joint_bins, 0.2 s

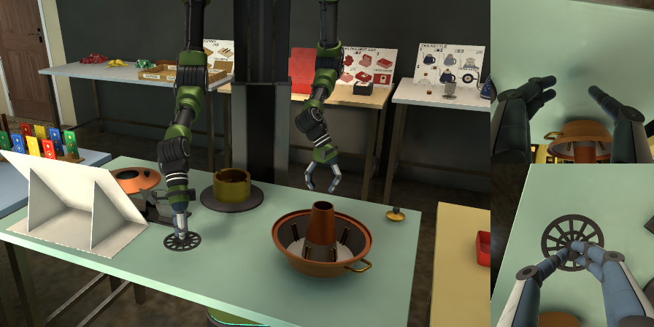R joints 1 18 57 18 -37 153, 623 -206 80, 1 0 -100, -96 -27 -1, 3, tips 0 -12 145, 12 7 146, -12 9 146. L joints -18 -30 103 -44 -66 -72, 307 222 79, 21 -7 -97, 34 94 0, 48, tips 0 33 146, 12 -32 146, -12 -32 147. Torso joints 833. Base. Camera 1636 39 736, -92 -6 -40, -6 100 -1

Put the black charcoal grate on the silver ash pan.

127 113 170 132 97 118 0 128 129 127 128 127 127 128 128 127 128 128 128 128 128 128 97 128 128 128 128 128 128 128 128 128 128 128 128 128
